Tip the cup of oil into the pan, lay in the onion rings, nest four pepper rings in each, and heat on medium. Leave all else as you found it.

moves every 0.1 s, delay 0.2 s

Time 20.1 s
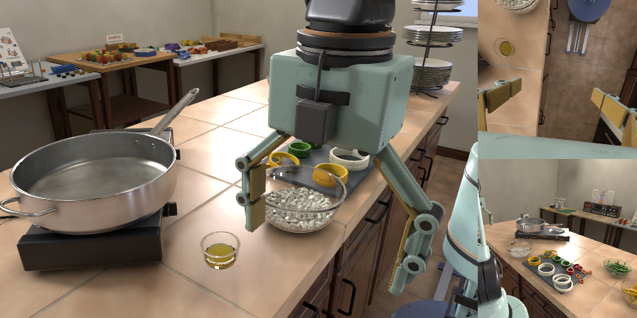C525 R525575339500600500581500441176e606429399

hold
B504500500
B516500500
B531500500
B545500500
B554500500
B557500500
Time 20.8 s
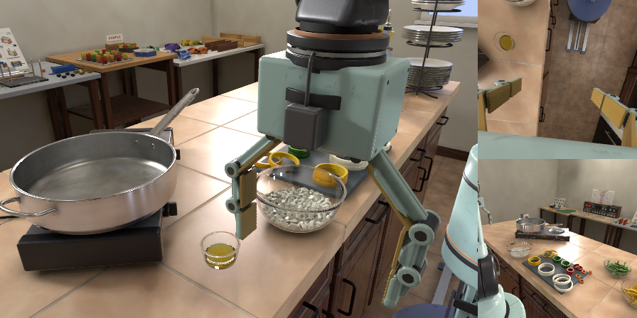C525 R520575333500600499581500441176e603428395

B554500500
B546500500
B535500500
B519500500
hold
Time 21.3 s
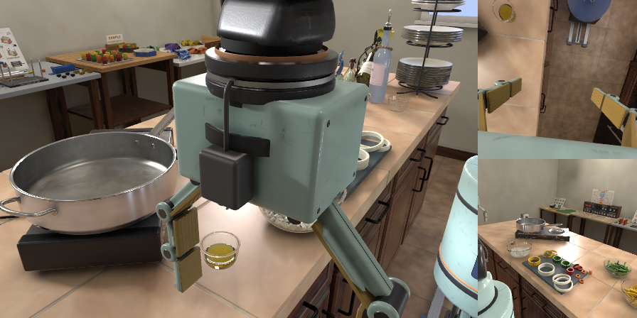C525 R504575311500600500581500441176e586429373

hold
hold
hold
hold
hold
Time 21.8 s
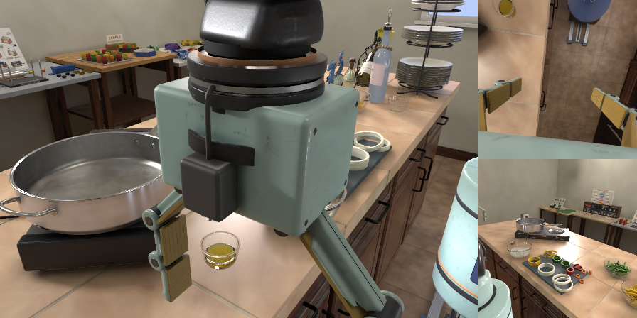C525 R503575309500600500581500441176e584429369

hold
Re501502501
R500499500e503505502
Re504508503
Re505510503
Re505512504
Re505514504
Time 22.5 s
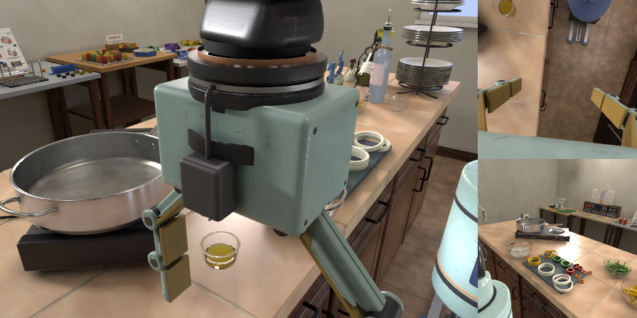C525 R503575309500600500581500441176e585430370

Re506515504
Re506516504
Re506517504
Re505517504
Re504516503
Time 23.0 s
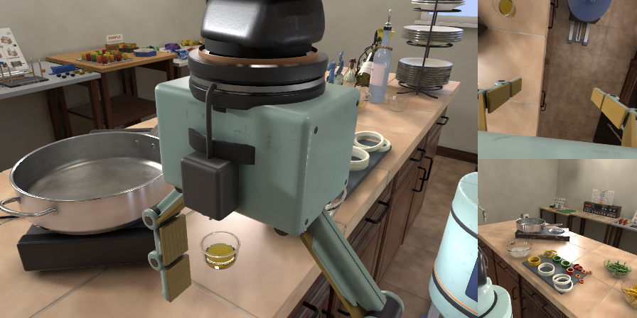C525 R503575309500600500581500441176e589439372

R500501500e504515503
Re503513502
Re502511502
Re502508501
hold
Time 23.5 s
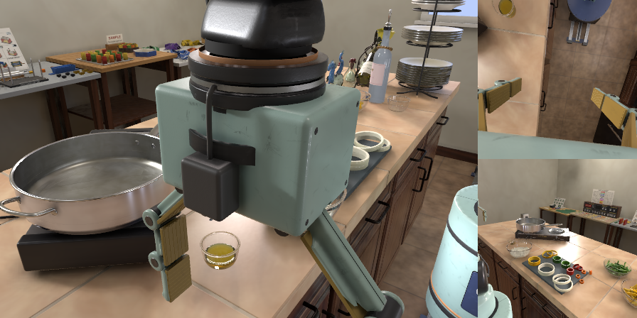C525 R503575309500600500581500441176e591446374

R500501500
hold
hold
hold
hold
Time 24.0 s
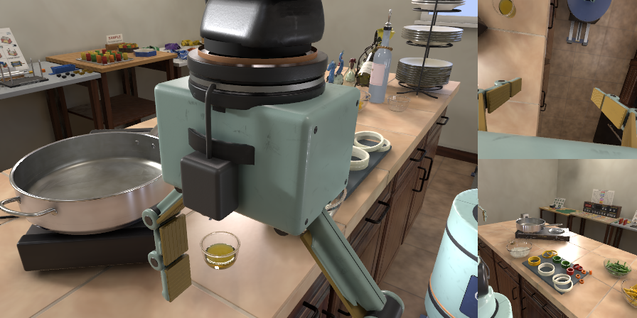C525 R503575309500600500581500441176e591447374

R500503508501499500460
R499506517502497501460
R498508525505493502460
R498508527509489503500
R498508527512487504460
R499508525514486504500
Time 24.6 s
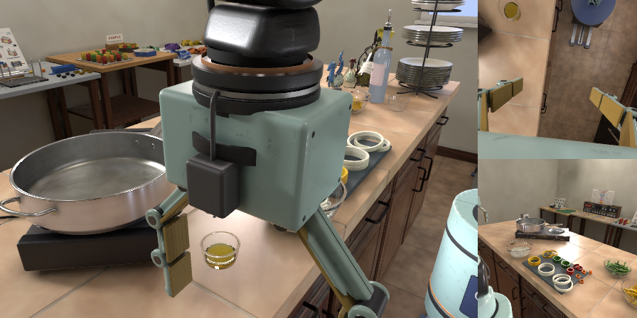C525 R502577316498600504585503447158e592446376

R499508526514485503500
R498508525514485503500
R498508526515485502500
R498507525515486502500
R498508525515486501500
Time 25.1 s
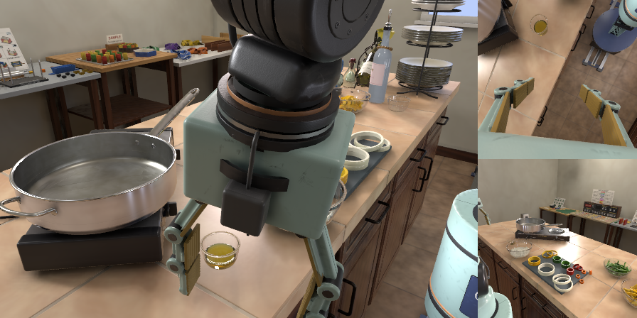C525 R501581330490597523595517473125e594446374

R498507525516486500500
R498508525516487500500
R498509525516487500500
R499507526516487499500
R499507525516487498500
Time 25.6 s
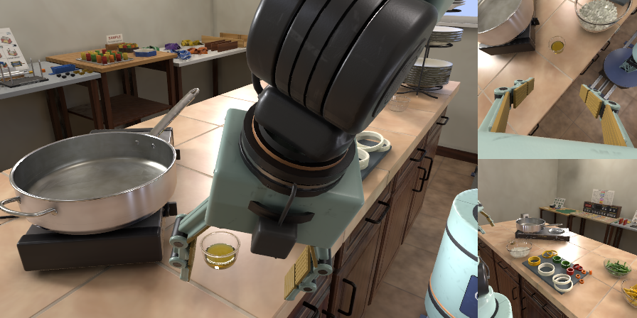C525 R500585343481588543598520502125e593447370

R498507525517488498500
R498508525517489497500
R498508525517489497500
R498508527517489496500
R499510531515491497500
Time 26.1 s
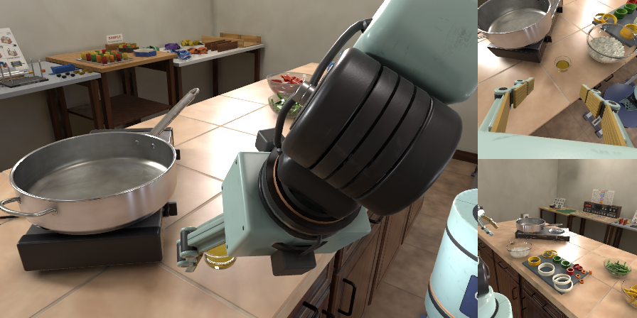C525 R500589355474577558596513525125e592450366

R498512535512493497500
R499510533508496498500
R499507524
R499504512
hold
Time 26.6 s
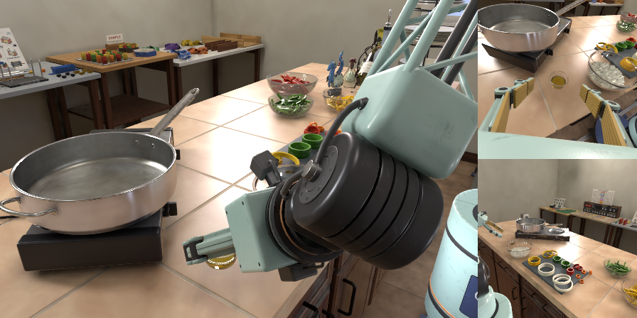C525 R499594372469565570591499541125e587453365

R500499500
hold
hold
hold
R498508504500500500483
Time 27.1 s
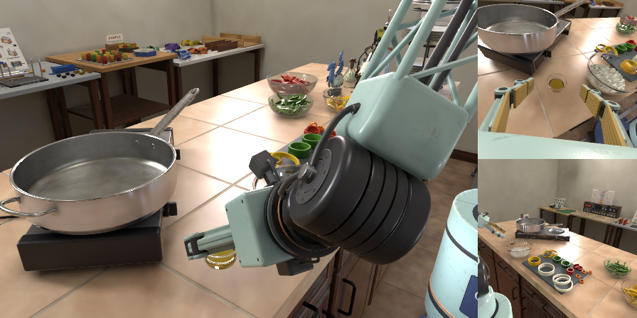C525 R499595374469564570591499541125e587453365

R495516510
R491526519
R489531524
R488531526
R490525523
R493517518499499501500
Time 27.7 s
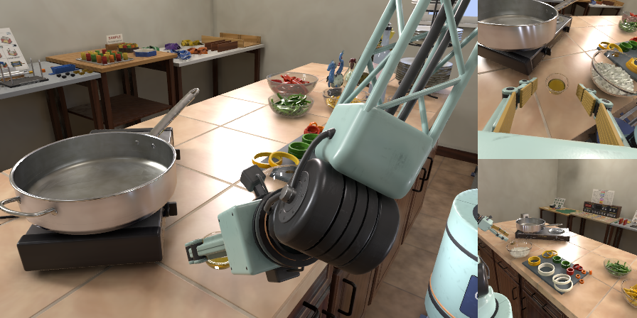C525 R495604381469564570591499540108e580458365

R494512513
R497506508
hold
hold
hold
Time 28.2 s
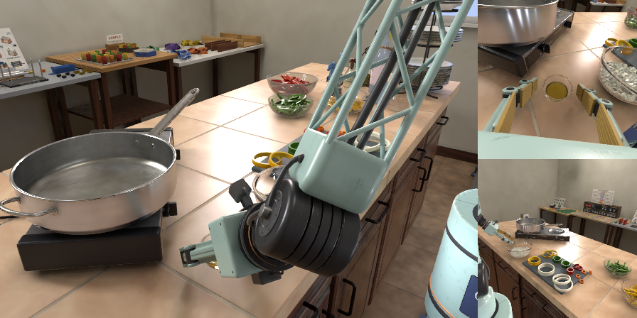C525 R491613390469564570591500541108e573461367

R500500499500500500460
R500500499500500500460
R500500500500500500460
R500500500500500500460
R500500500500500500468
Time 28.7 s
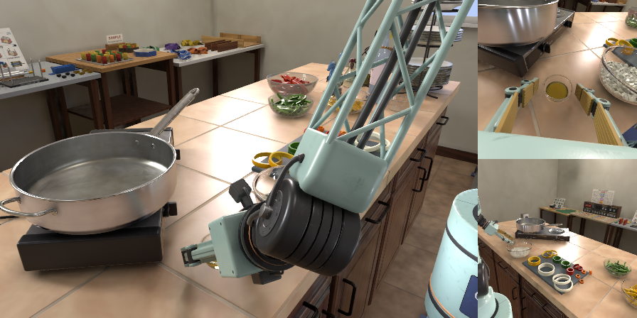C525 R492613389469564570591500541095e573461367

hold
R500499500
R500494500
R500485500
R498473501500501500500
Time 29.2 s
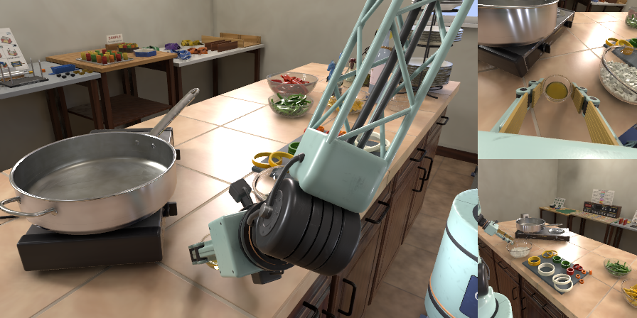C525 R492613389469564570591500541072e574461367

R496463501
R495455502500503500500
R494450502501504500500
R491448502501505500500
R488449503501506500500
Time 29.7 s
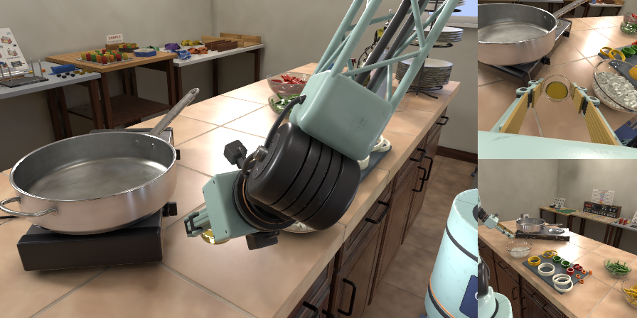C525 R490596390470565570592500539072e580454373

R483451504502506501500
R478453505502506501500
R470458506503506501500
R464464509502505501500
R457472510502505501500
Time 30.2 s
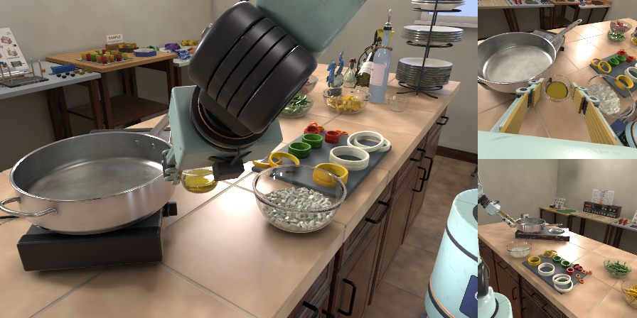C525 R482570391478566572596500530072e585448380

R454478511502505501500
R449488511503504502500
R448497512503504502500
R448507511503503502500
R450513511503502502500
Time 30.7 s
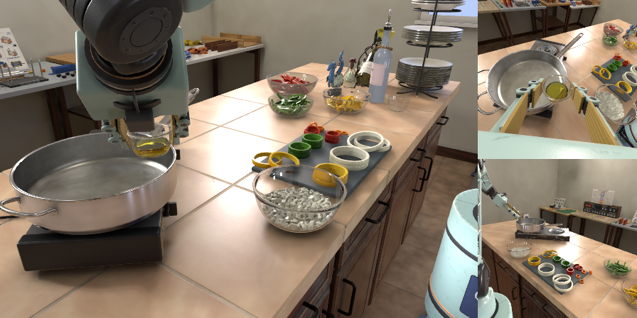C525 R457558397487566574598499518072e567460382

R454517510
R461517510502499503500
R470514507
R480509504
R490505502
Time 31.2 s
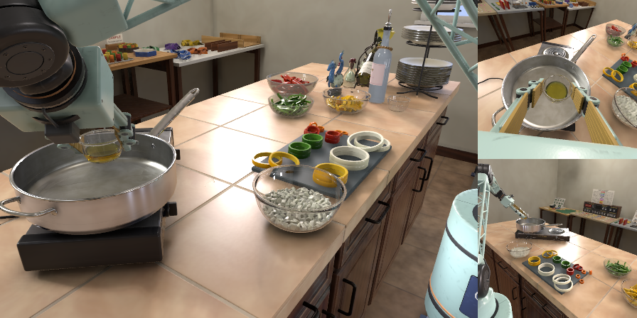C525 R436564401490565575599499514072e549477381

hold
hold
R500500500500500500500
R499500500
hold
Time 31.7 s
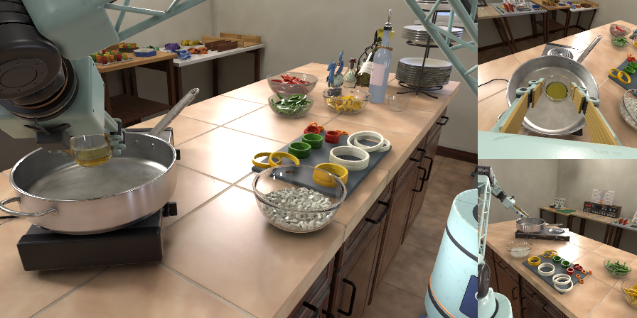C525 R433566402487564576599500516072e548478381

hold
R500500500497500500500
R500500500494500499500
R500499501488500498500
R499499501484500497500
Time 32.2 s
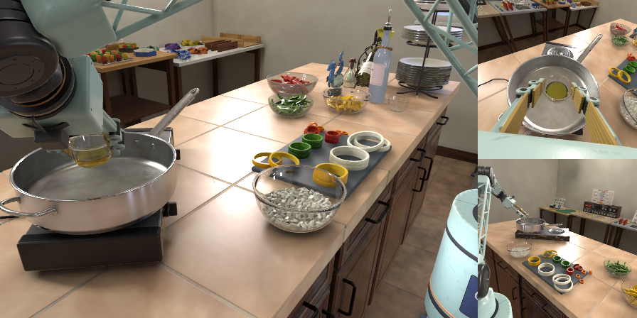C525 R433566402488566574599500516072e548478381

R498498501481500497500
R497499502480500497500
R497500503479500497500
R497502503479500497500
R497503503479500497500
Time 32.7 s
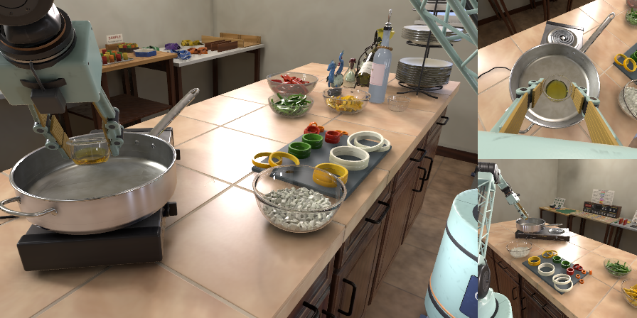C525 R432566403493586551599499515072e549472394

R498503504479500497500
R498504505479500497500
R499504505479500497500
R498505505479500498500
R499505506479500497500
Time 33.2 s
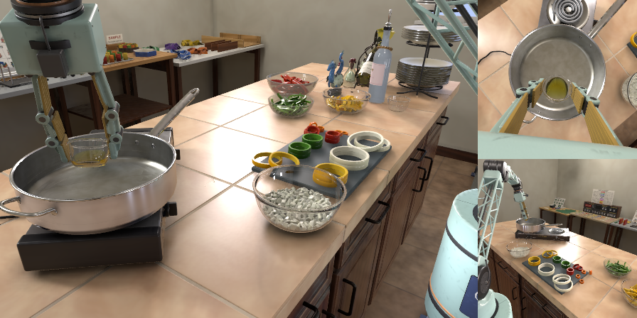C525 R431568405498598519599499516072e548469409

R499505507479500497500
R499506507479500497500
R499506507479500497500
R498507508479500497500
R498507509479500497500
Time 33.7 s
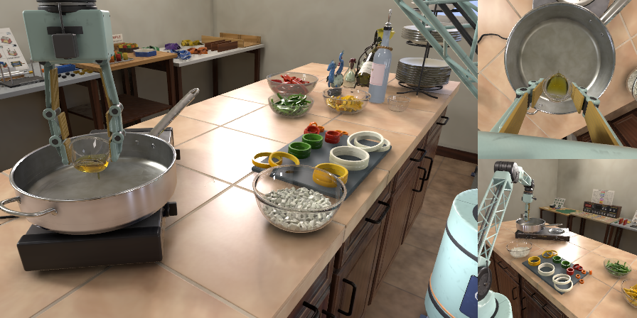C525 R431571408502599485599500516072e545471424

R499507509479501496500
R499505508479501496500
R498502508478500497500
R499499509478500497500
R499499509479500497500
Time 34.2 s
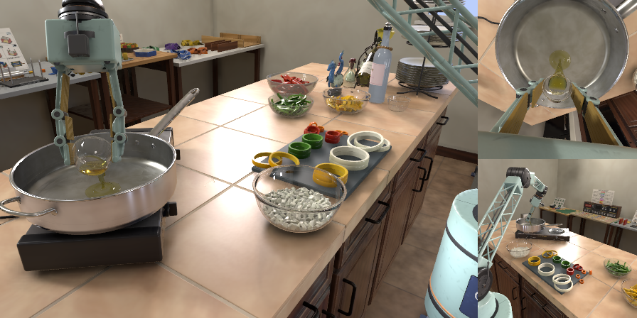C525 R430573412508588453599500516072e539478441

R499499509479500496500
R498500508479500496500
R498501509479500496500
R499501508480500497500
R500502507484500498500
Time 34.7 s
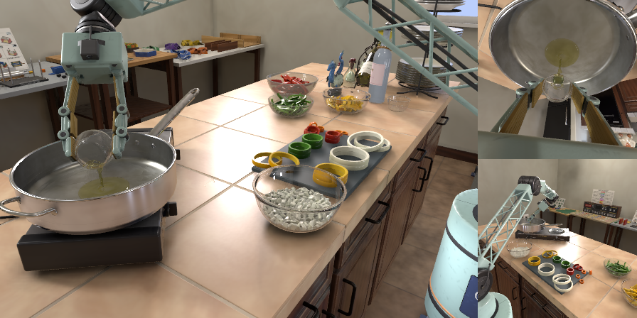C525 R429572416511569429599500515072e534487453

R500501505489500498500
hold
hold
hold
hold
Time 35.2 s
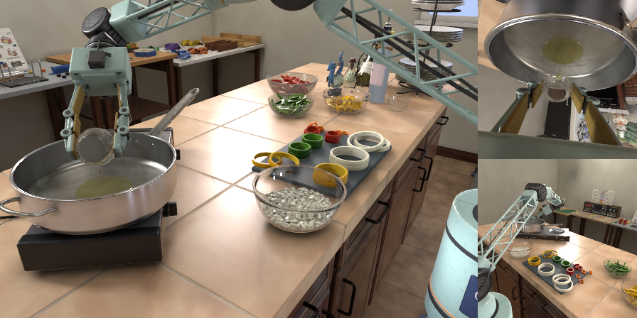C525 R429573418513553417599500515072e529498462

R500500500499500500500
hold
hold
hold
hold
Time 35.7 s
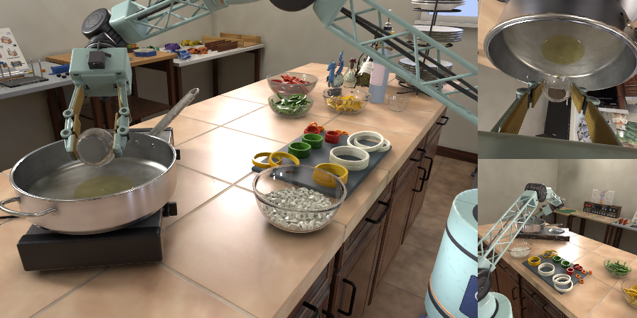C525 R429573418513553416599500515072e529498462

hold
hold
hold
hold
hold
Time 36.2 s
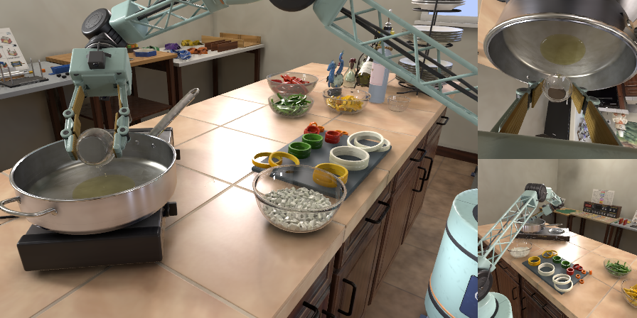C525 R429573418513553416599500515072e529498462

hold
R500500499503500501500
R501500497507500501500
R501499494512500502500
R501499493517500503500
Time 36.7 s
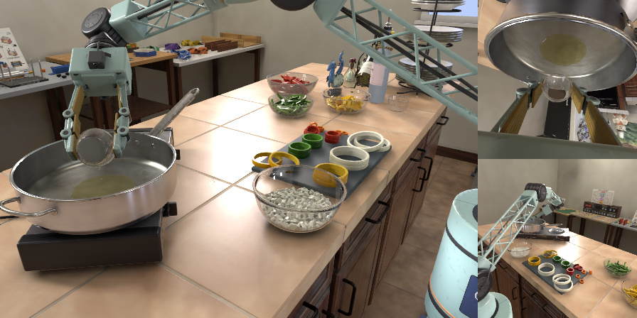C525 R429573418513556418599500515072e529496460

R502498491520500503500
R502499491522500503500
R501500491522500504500
R501500491522500504500
R502499491522500504500
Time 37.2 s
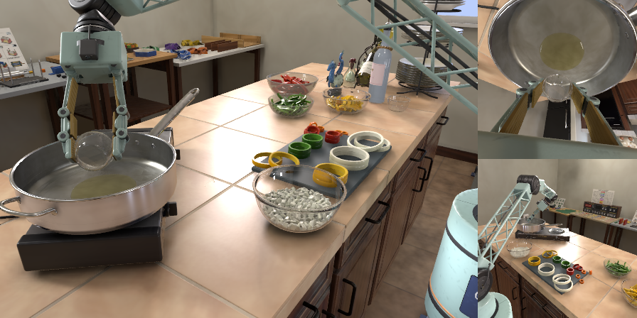C525 R429573413510578439599500515072e536484448

R501498492522500504500
R501496492522500503500
R501494492522500503500
R501492491522500503500
R502491491522499504500
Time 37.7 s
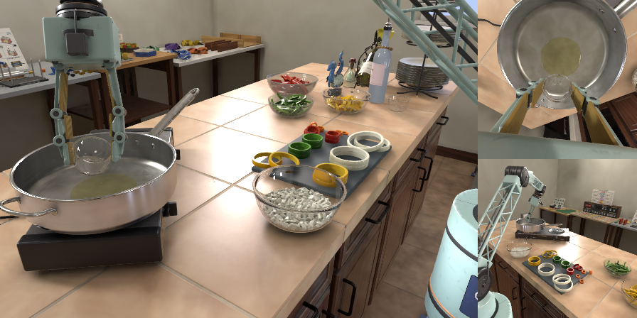C525 R430572410505594466599500515072e541475435

R501493492521499504500
R501494492521500504500
R501493493521500503500
R501494493522500503500
R501495495522500503500
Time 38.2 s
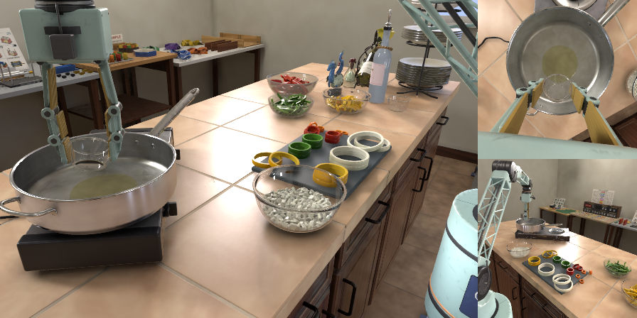C525 R431569406500600500599500515072e547469419

R501495495522500503500
R501495496522500503500
R503495495521500503500
R514495494519499503500
R528494492516498503500
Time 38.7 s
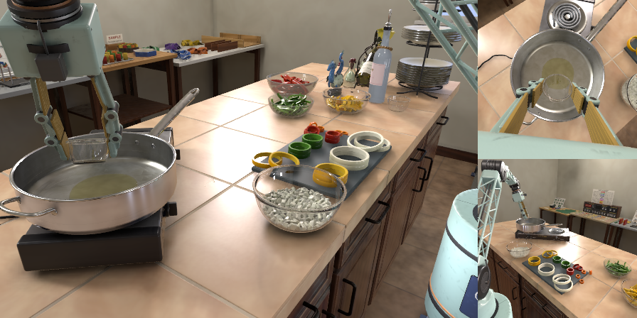C525 R431566404494593535599500515072e549469403

R543491490513496503500
R552491488510494502500
R557493487509494502500
R558495486509494501500
R557500486509494500500
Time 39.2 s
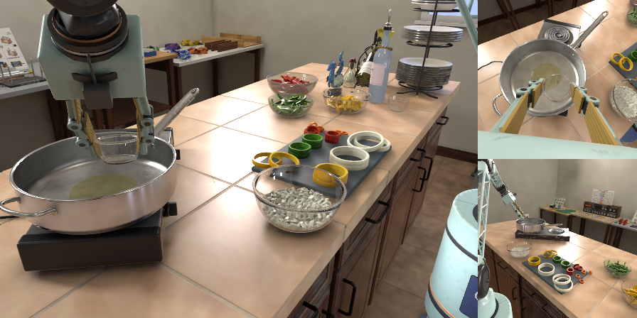C525 R449563399485582556597502523072e564459392

R556506487509494500500
R551519489509495500500
R545532491510495500500
R534544492509495500500
R527550494507496500500
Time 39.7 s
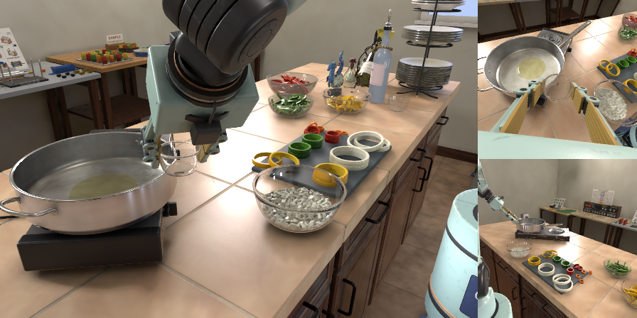C525 R477567393473570566593503536072e586445387

R519554496
R515556497500500499500
R513555497
R511552497
R508542498
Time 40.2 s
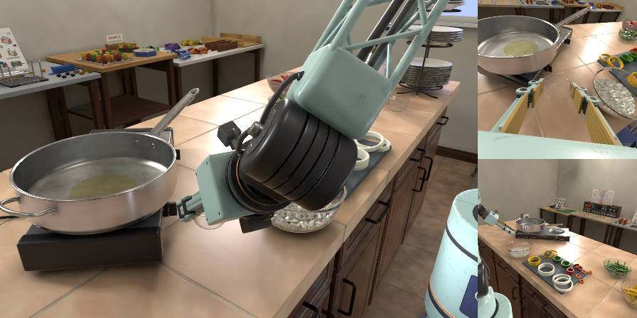C525 R489597390468563571591500540072e580454373

R505531499
R504520499
R502515499
R501508500
hold
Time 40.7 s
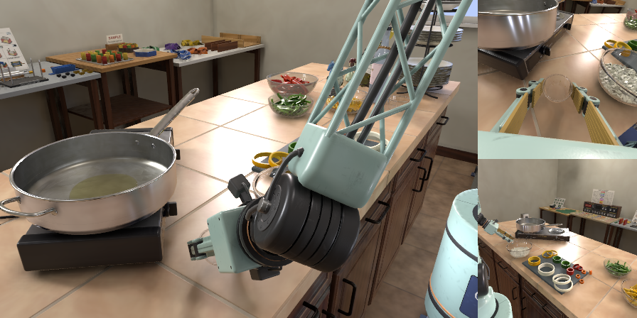C525 R491612389469564570591500540072e574461368

hold
hold
hold
hold
R500501500500500500536
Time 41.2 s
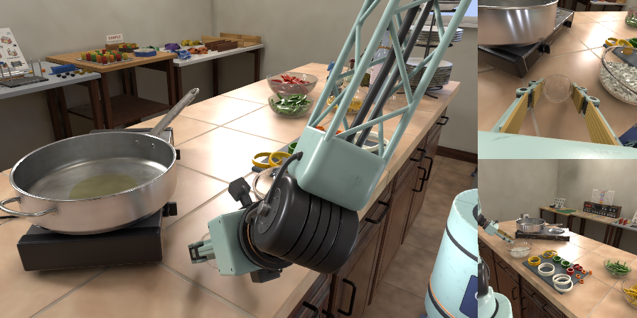C525 R491613390469564570591500540072e573461368

hold
hold
hold
hold
hold
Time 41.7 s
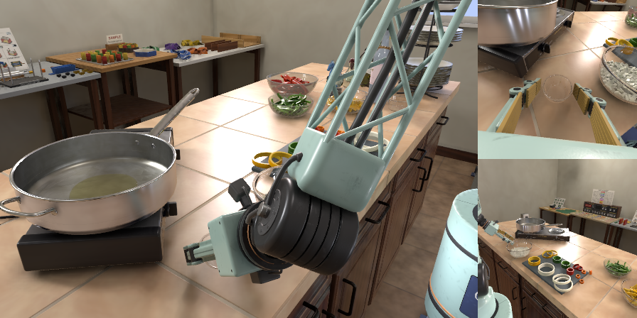C525 R491613390469564570591500540098e573461368

R500498499
R502492496
R506483494
R512470496
R519461501499501501500
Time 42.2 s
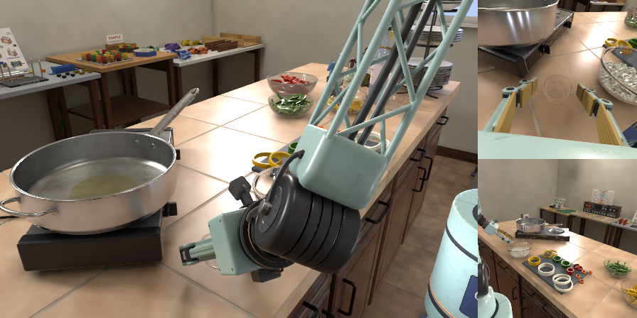C525 R492610388469564570591500541108e576459368

R524457511496505503500
R526459520492508505500
R525466526489511506500
R524472527488513507500
R521478526488514507500
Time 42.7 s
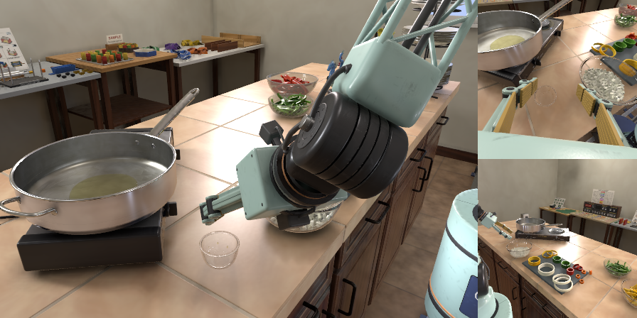C525 R503591393469568566593509534108e590446378

R521480528488515507500
R522483528488515506500
R522485529489515506500
R523488530489514505500
R523490530489515505500
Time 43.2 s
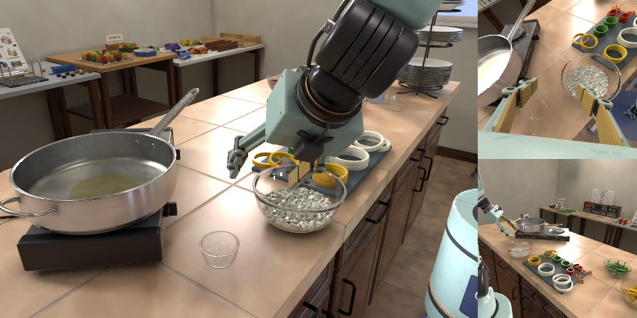C525 R514581407474578557596527508108e608432397

R523493531489515505500
R524495531489516504500
R524497531489515504500
R524499531489516504500
R524500531490516503500
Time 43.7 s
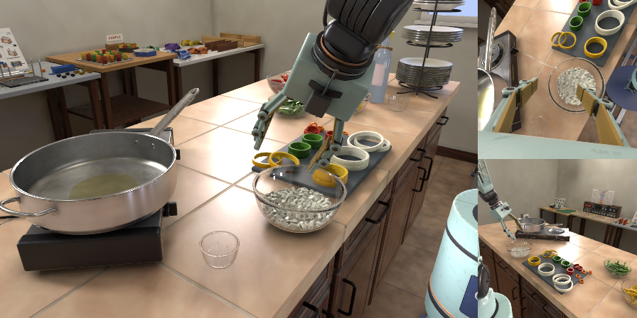C525 R527577424479587545590535473108e627424415

R524502531490516503500
R524503531491516502500
R524504531491517502500
R523506530491517502500
R525506531491517501500
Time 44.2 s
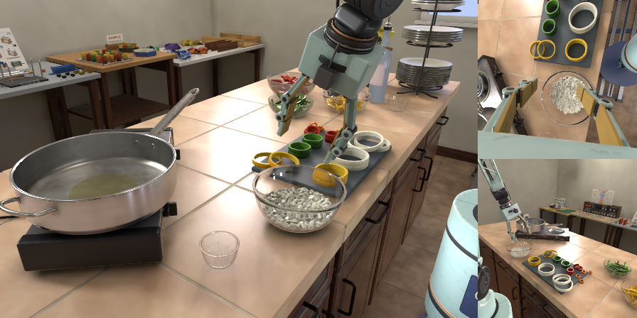C525 R538578439484593534577533446108e638421424

R524506531492517501500
R523506531492517500500
R524505530492517500500
R524506531492517499500
R524505530493518499500
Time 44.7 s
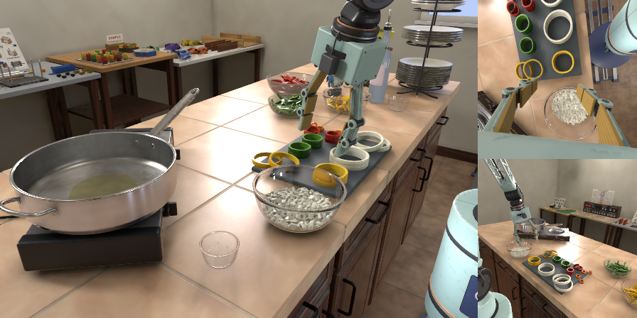C525 R552581456490598519553521418108e647420430

R524505531494518498500
R524504531494517497500
R525504532494517497500
R526502534495516497500
R528500536496515496500
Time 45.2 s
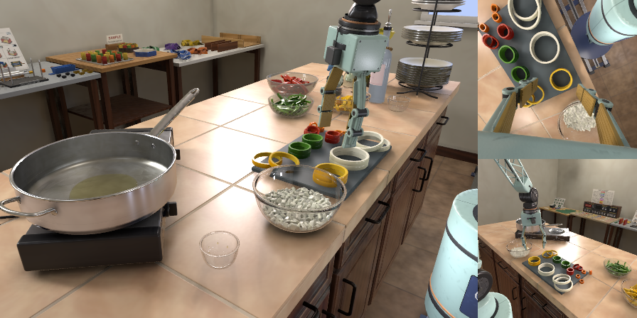C525 R563583470495600507529508405108e649420434

R529500538498511496500
R530501539499507497500
R525505531501503497500
R516511520
R507511508
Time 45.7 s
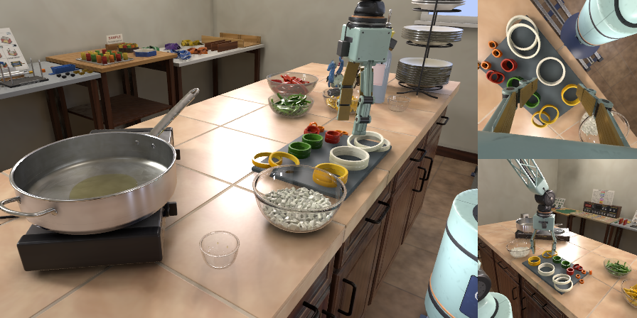C525 R577584489497600497509498400108e649420439

R503506502
hold
hold
hold
hold
